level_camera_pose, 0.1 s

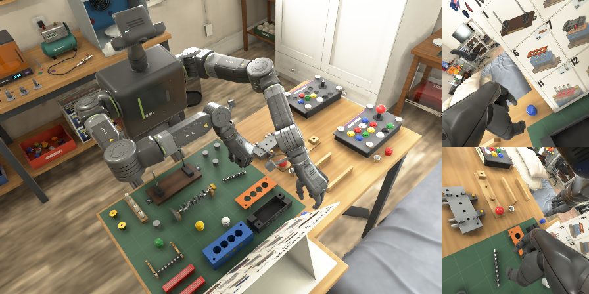R -20 838 766, -23 97 8, 91 24 -34, 19, tips 14 23 124, 15 71 126, 6 43 74, -10 41 66, -22 39 60. L 190 860 598, 0 100 1, -64 -1 76, 22, tips 15 -21 124, 15 -72 126, 6 -43 74, -10 -40 66, -22 -39 60. Base. Camera 1735, -7 70 71, 99 10 0
R495710441477597508591524466019t500500500i500500500m500500500r500500500l500500500 L548715399500600501436499576022t500500500i500500500m500500500r500500500l500500500 B500500500

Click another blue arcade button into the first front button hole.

Rt500501500i500499501r500500499l500501500 L548715398501600500436500577022l501500500
